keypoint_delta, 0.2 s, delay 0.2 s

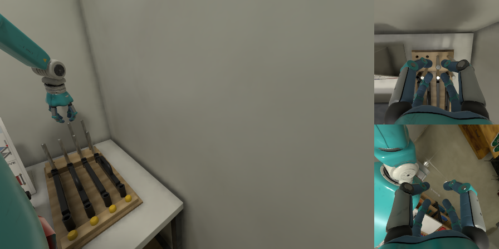R 117 -272 -416, 13 98 -14, -68 -1 -73, 40, tips 0 -27 123, 27 0 123, 0 27 123, -27 0 123. L -537 215 581, -20 96 19, 0 -19 98, 28, tips 0 21 123, 20 0 123, 0 -20 123, -21 0 123. Base. Head 43 23. Camera 438, 0 39 92, 100 0 0

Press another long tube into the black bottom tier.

R500500500503500503497500497i500500500m500500500r500500500 L503513501498501496499500505t500501499i500500500m500500500r500500499 B500500500 E499500
